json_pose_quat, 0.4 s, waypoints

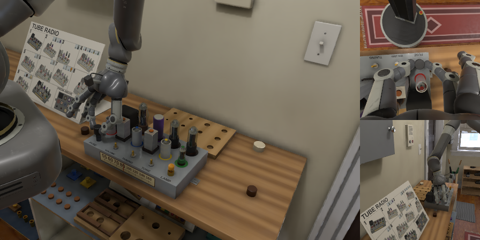R 375 264 103, -39 -4 -92, -22 97 5, 21, tips 0 -24 176, 30 99 175, 0 20 178, -30 97 175. Base. Camera 53 -463 610, 57 63 -52, 77 -63 7
{"arm": {"position": [0.375, 0.264, 0.103], "rotation": [0.201, 0.116, -0.973, -0.002], "gripper": 0.021, "thumb": [0.000, -0.024, 0.176], "index": [0.030, 0.099, 0.175], "middle": [0.000, 0.020, 0.178], "ring": [-0.030, 0.097, 0.175]}, "base": [0.000, 0.000, 0.000]}

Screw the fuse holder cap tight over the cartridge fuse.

{"arm": {"position": [0.375, 0.264, 0.093], "rotation": [0.201, 0.116, -0.973, -0.001], "gripper": 0.005, "thumb": [0.000, -0.020, 0.174], "index": [0.030, 0.099, 0.174], "middle": [0.000, 0.012, 0.176]}}
